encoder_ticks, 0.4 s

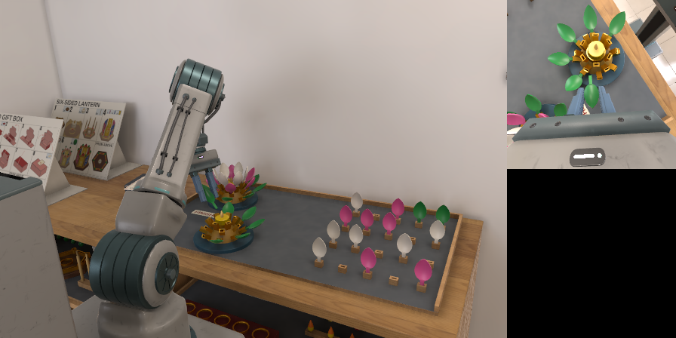R joints -10 47 34 80 -35 89 -14, 533 213 95, -20 -42 -88, -91 42 0, 26. Torso joints 462. Base. Camera -364 -496 568, 80 50 -33, 51 -86 -5
1934,2583,2440,2955,1646,3057,1888,26,462,0,0,2048

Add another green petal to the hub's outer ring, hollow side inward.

1881,2619,2430,2958,1617,3064,1895,23,462,0,0,2048
